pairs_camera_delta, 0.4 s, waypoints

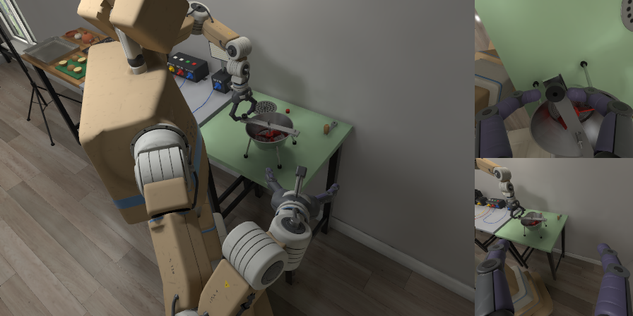R 141 49 757, 27 -36 89, 95 22 -20, 126, tips 0 -74 146, 0 74 147. L 30 -171 1441, 11 70 70, 77 -51 38, 33, tips 0 25 130, 0 -25 130. Base. Camera 1046, -10 -70 -70

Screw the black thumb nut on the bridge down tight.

R: position x=+0 y=+0 z=+0 | L: position x=+2 y=+0 z=+0 rotation rx=-6.0 ry=-36.2 rz=-36.1 grip=-1 thumb thumb_x=+0 thumb_y=+1 thumb_z=+0 index index_x=+0 index_y=+0 index_z=+0 | base forward=+0 left=+0 turn_left=-0.1
